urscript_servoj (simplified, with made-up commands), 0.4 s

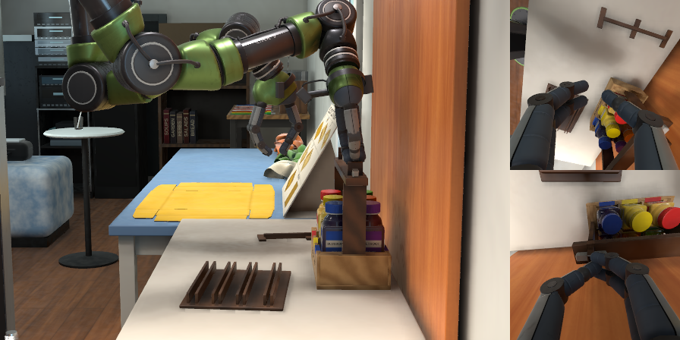R joints -21 26 81 -43 -110 -80, 615 -96 237, 15 0 -99, -1 100 0, 0, tips 0 0 142, 12 3 145, -12 3 145. L joints -18 -3 117 -21 -80 -149, 479 135 221, 0 0 -100, 96 28 0, 18, tips 0 18 145, 12 -17 147, -12 -17 146. Torso joints 773. Base. Camera 475 -1487 425, -2 99 -15, 100 2 0
right: servoj([-0.3695, 0.4549, 1.4100, -0.7464, -1.9126, -1.4016])
right: rq_move(255)
right: set_thumb([0.000, 0.000, 0.142])
right: set_index([0.012, 0.003, 0.145])
right: set_middle([-0.012, 0.003, 0.145])
left: servoj([-0.3087, -0.0534, 2.0449, -0.3692, -1.3918, -2.5979])
left: rq_move(219)
left: set_thumb([0.000, 0.018, 0.145])
left: set_index([0.012, -0.017, 0.147])
left: set_middle([-0.012, -0.017, 0.146])
set_torso([0.773])
set_base([0.000, 0.000, 0.0000])

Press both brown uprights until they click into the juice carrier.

right: servoj([-0.3675, 0.4453, 1.3797, -0.7375, -1.8816, -1.3756])
right: set_thumb([0.000, 0.017, 0.131])
right: set_index([0.012, -0.014, 0.136])
right: set_middle([-0.012, -0.013, 0.136])
left: servoj([-0.3110, -0.0518, 2.0453, -0.3712, -1.3944, -2.5971])
left: rq_move(218)
left: set_middle([-0.012, -0.016, 0.146])
set_base([0.000, 0.000, 0.0005])
